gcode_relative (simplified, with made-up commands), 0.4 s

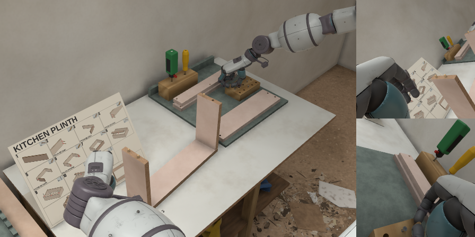R 763 -494 46, 8 1 -100, 86 51 7, 0, tips 24 46 132, 28 69 134, 9 54 82. L 706 420 300, 26 -30 -92, -60 70 -39, 50, tips 21 -23 153, 30 -94 154, 6 -93 155. Base. Camera 190 902 1078, 40 -66 -63, -85 -52 0

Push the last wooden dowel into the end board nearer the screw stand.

T1 G91 G1 X0.0 Y0.9 Z20.8
T1 M100 (thumb) 0.1 1.8 0.2
T1 M100 (middle) 0.0 2.1 -1.3
T2 G91 G1 X0.0 Y0.0 Z0.0 A0.0 B0.0 C0.0 S50.2
